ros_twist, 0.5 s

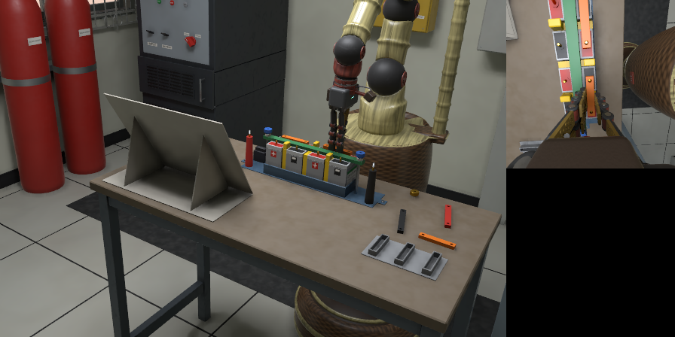R 410 -31 132, -1 -2 -100, -99 13 1, 15. Base. Camera 1799 413 713, -80 -42 -42, -47 88 2

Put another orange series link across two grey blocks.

twist: {linear: {x: 0.000, y: 0.000, z: 0.000}, angular: {x: 0.00, y: 0.00, z: 0.00}}
gripper: {position: 0.030}
cmd_vel: {linear: {x: 0.000, y: 0.000}, angular: {z: 0.000}}
